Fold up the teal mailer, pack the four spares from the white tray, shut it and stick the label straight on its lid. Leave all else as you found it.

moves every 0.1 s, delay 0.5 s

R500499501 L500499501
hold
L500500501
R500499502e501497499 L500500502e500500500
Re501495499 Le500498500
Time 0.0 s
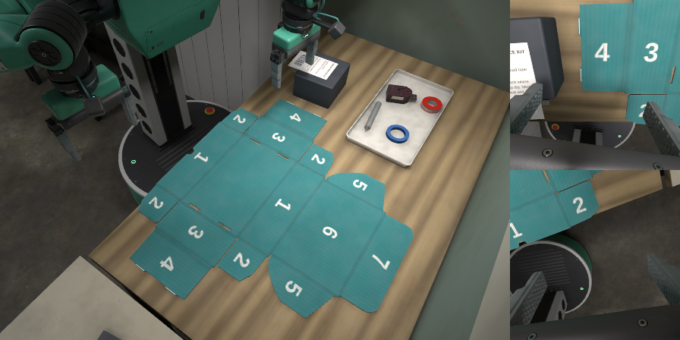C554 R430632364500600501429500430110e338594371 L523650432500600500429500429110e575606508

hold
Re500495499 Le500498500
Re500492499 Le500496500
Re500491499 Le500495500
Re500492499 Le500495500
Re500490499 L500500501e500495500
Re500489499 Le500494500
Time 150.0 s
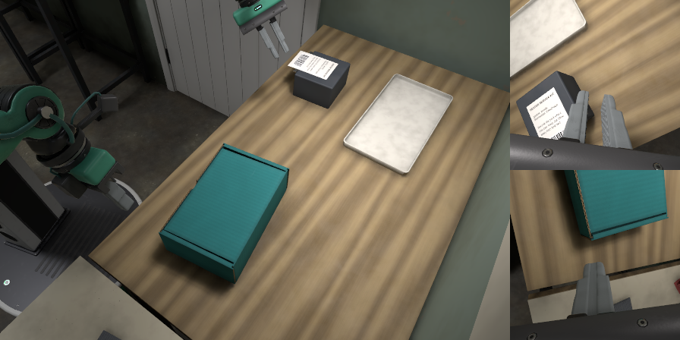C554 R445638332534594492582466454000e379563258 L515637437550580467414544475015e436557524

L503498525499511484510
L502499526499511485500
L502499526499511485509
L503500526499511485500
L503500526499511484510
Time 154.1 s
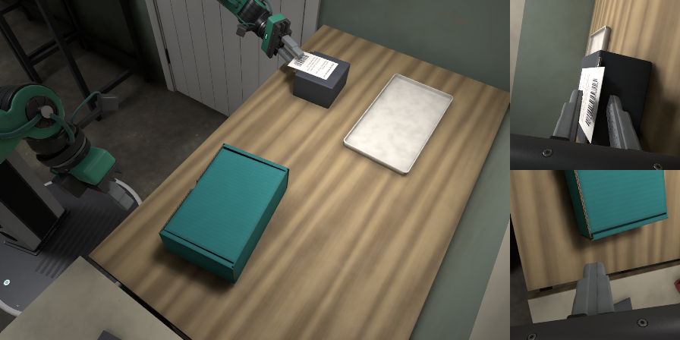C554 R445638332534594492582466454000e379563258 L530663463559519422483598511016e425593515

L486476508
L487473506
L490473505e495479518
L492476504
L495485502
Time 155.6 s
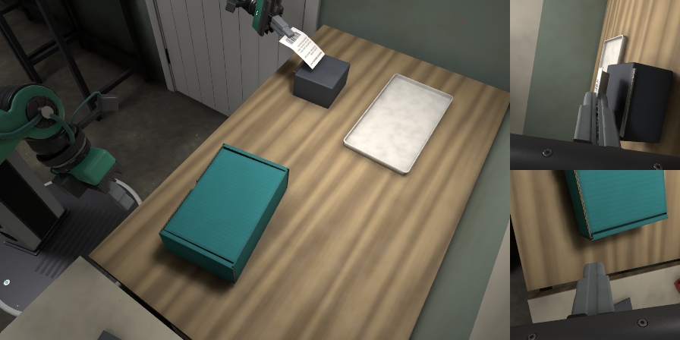C554 R445638332534594492582466454000e379563258 L523647467560519422483598511000e419580530

L485478469
L480481458500499500500
L478490454500499499500
L477496451499499499500
L478497452499499499500
L478497452500499499500
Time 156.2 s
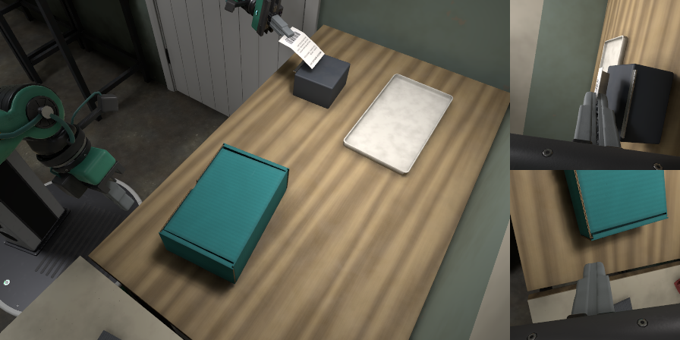C554 R445638332534594492582466454000e379563258 L522646464560519422483598511000e418579531

L478497452500499500500
L477497451499499500500
L477497452500498499500
L478498452500498499500
L478499452
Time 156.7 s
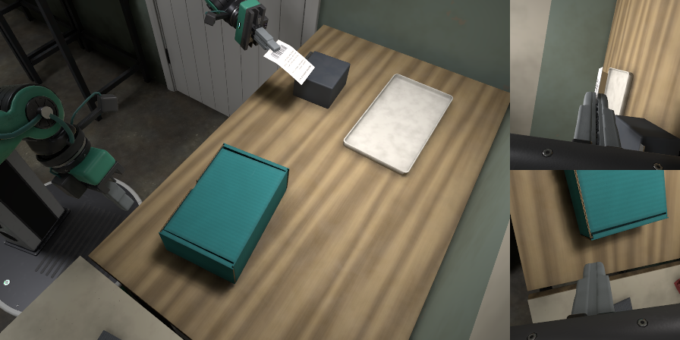C554 R445638332534594492582466454000e379563258 L511641440562518423483598510000e412585531

L478499452499499499500
L478499452
L478500452500499500500e476538452
R502499500 L479500452500498499500e475536448
R521502502503499502500 L478502452e475531448
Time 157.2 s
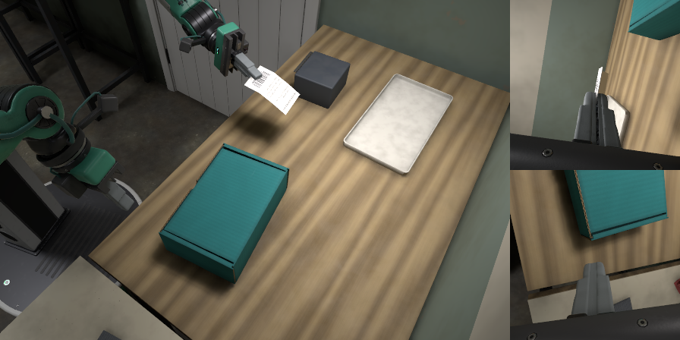C554 R445638332534594492582466454000e379563258 L500640413564518425483598509000e403607520

R541504504505499504500 L478502453500499500500e476525448
R552504504506499504500 L479505453500499500500e477520448
R553504505507499504500 L480508454
R551505506507499504500 L480514456
R550506507506498503500 L481520462
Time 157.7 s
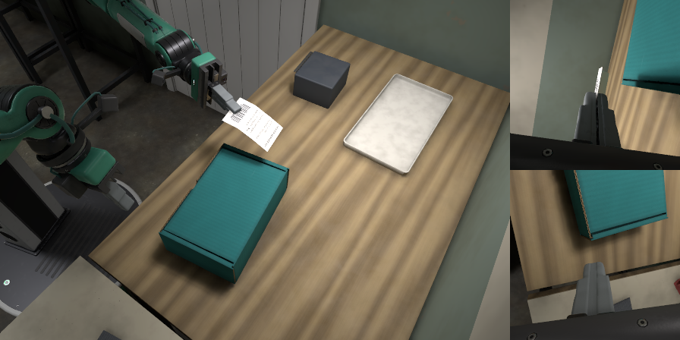C554 R445638332534594492582466454000e379563259 L489640387566517426484598508000e390628496

R549511510506498503500 L487523476
R546517514506499504500 L495521491
R536527521 L499519499
R524532525501500500500 L499517501
R511522518 L499510501
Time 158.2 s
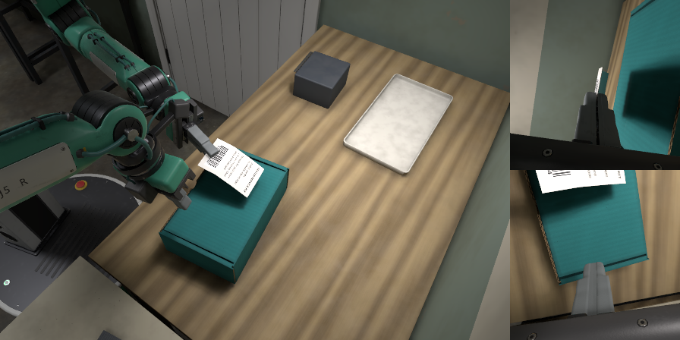C554 R471641334526596504585479452000e391565269 L478645361567517427485598508000e378638469

R502507506
hold
hold
hold
hold
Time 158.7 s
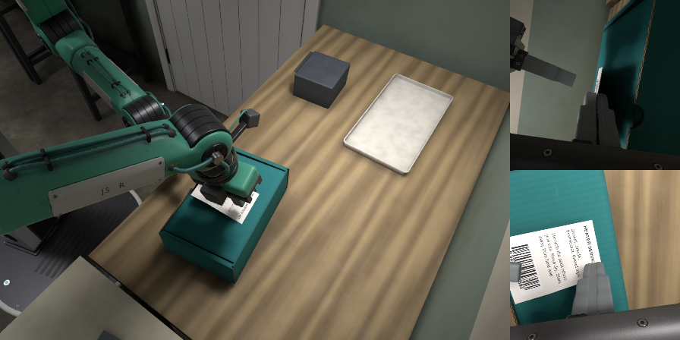C554 R493653343521597512587487452000e404573290 L475657354566516427485598508000e375639462

R499499500 L500500501
hold
hold
R499499500 L499499501
hold
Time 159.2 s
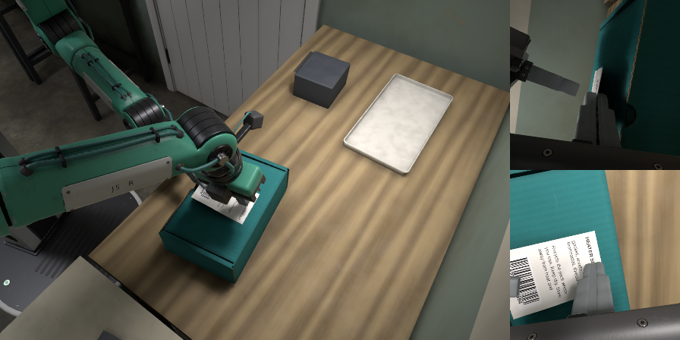C554 R494655345522597512587487452000e404574292 L475657354566516427485598508000e375639462

hold
R499506500
R499513500e502505507
R499517501
R499516501
R498510501
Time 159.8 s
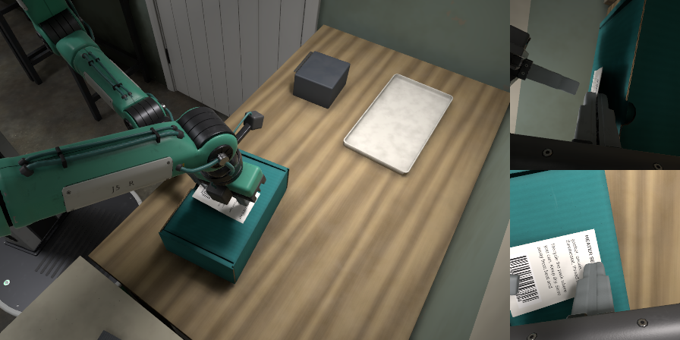C554 R494655345522597512587486452000e404575292 L475658355566517427485598508000e375639463

L499499500499500500510
L499498500499500500508
L499496500500500500510
L499495500
L497495501
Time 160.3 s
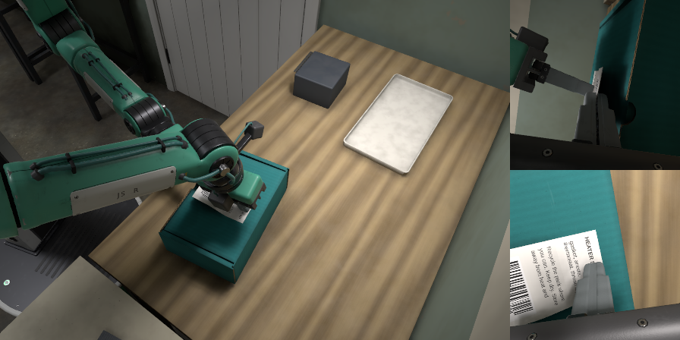C554 R494661345522597512587486452000e405577294 L475658355566517427485598509000e376639463

L487495507
L476495513
L470497516
R497504500 L471500515
R493498503 L478511512
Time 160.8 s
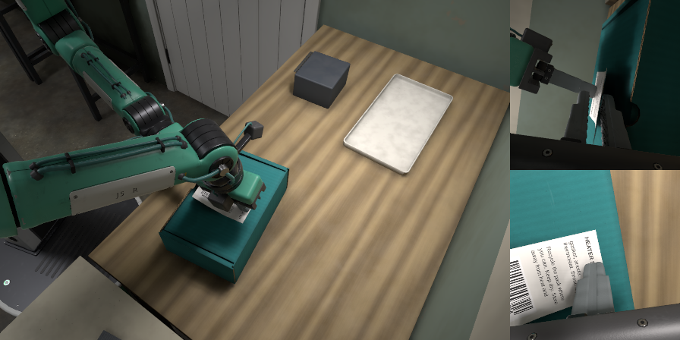C554 R494661345522597512587486452000e405577294 L475656355567516427485598508014e375639462

R487493506 L486522508
R482493508 L497527501
R480496510 L507525495
R483506508 L513515492
R488512506 L514506492
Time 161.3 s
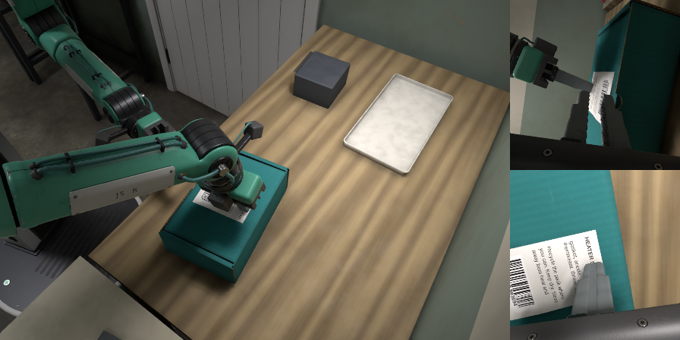C554 R494661345522597512587486452000e405577294 L462656361566516427485598508014e364639469

R493509503 L509500495
hold
hold
hold
hold
